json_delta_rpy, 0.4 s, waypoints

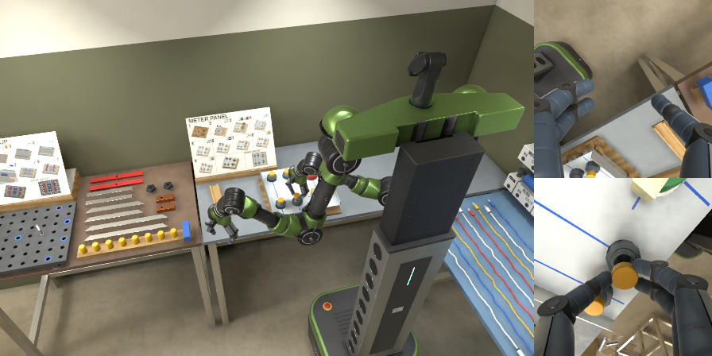R 368 261 116, 0 0 -100, -81 -59 0, 21, tips 0 -19 145, 12 19 146, -12 19 146. L 152 635 200, 0 0 -100, 67 74 0, 64, tips 0 41 145, 12 -40 146, -12 -40 146. Base. Camera -859 701 1423, 71 -18 -68, -25 -97 -2

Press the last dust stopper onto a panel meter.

{"right": {"position": {"x": 3.7, "y": -4.3, "z": -8.2}, "rotation": {"roll": -0.2, "pitch": 0.0, "yaw": 0.0}, "grip": 0.05, "thumb": {"thumb_x": 0.0, "thumb_y": 10.0, "thumb_z": -2.9}, "index": {"index_x": 0.0, "index_y": -9.8, "index_z": -3.0}, "middle": {"middle_x": 0.0, "middle_y": -8.0, "middle_z": -2.0}}, "left": {"position": {"x": -0.1, "y": -0.1, "z": 0.0}, "rotation": {"roll": 0.0, "pitch": -0.1, "yaw": 0.0}, "thumb": {"thumb_x": 0.0, "thumb_y": 0.2, "thumb_z": 0.0}, "index": {"index_x": 0.0, "index_y": 0.2, "index_z": 0.0}, "middle": {"middle_x": 0.0, "middle_y": 0.2, "middle_z": 0.0}}, "base": {"forward": -0.2, "left": 0.0, "turn_left": 0.0}}
